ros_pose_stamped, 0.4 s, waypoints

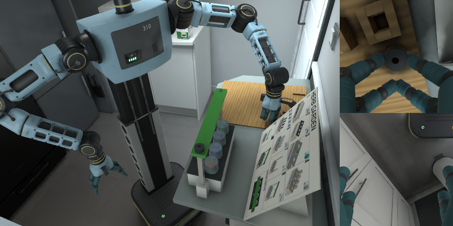R 212 -319 -6, 0 0 -100, 0 100 0, 112, tips 19 -66 131, 19 66 131, -19 66 131, -19 -66 131. L 445 387 31, 0 0 -100, 26 -97 0, 21, tips 19 18 129, 19 -20 131, -19 -4 126, -19 5 126. Base. Camera 874 -361 761, -68 39 -62, 58 80 -14
right_pose: {position: {x: 0.2119, y: -0.3194, z: -0.0059}, orientation: {x: 0.000, y: -1.000, z: 0.000, w: 0.001}}
right_gripper: {position: 0.1117}
right_thumb: {thumb_x: 0.0186, thumb_y: -0.0659, thumb_z: 0.1312}
right_index: {index_x: 0.0186, index_y: 0.0657, index_z: 0.1312}
right_middle: {middle_x: -0.0186, middle_y: 0.0657, middle_z: 0.1312}
right_ring: {ring_x: -0.0186, ring_y: -0.0657, ring_z: 0.1312}
left_pose: {position: {x: 0.4446, y: 0.3867, z: 0.0314}, orientation: {x: -0.992, y: -0.130, z: -0.001, w: 0.000}}
left_gripper: {position: 0.0214}
left_thumb: {thumb_x: 0.0185, thumb_y: 0.0177, thumb_z: 0.1291}
left_index: {index_x: 0.0186, index_y: -0.0199, index_z: 0.1309}
left_middle: {middle_x: -0.0186, middle_y: -0.0044, middle_z: 0.1258}
left_ring: {ring_x: -0.0186, ring_y: 0.0048, ring_z: 0.1260}
base: {forward: 0.0000, left: 0.0000, turn_left: 0.000}

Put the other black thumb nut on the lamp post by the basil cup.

right_pose: {position: {x: 0.2117, y: -0.3195, z: -0.0059}, orientation: {x: 0.000, y: -1.000, z: 0.000, w: 0.001}}
left_pose: {position: {x: 0.4386, y: 0.3126, z: 0.1474}, orientation: {x: -0.936, y: -0.352, z: 0.001, w: 0.002}}
left_gripper: {position: 0.0069}
left_thumb: {thumb_x: 0.0185, thumb_y: -0.0150, thumb_z: 0.1103}
left_index: {index_x: 0.0186, index_y: 0.0291, index_z: 0.0928}
left_middle: {middle_x: -0.0186, middle_y: 0.0277, middle_z: 0.0967}
left_ring: {ring_x: -0.0186, ring_y: -0.0277, ring_z: 0.0967}
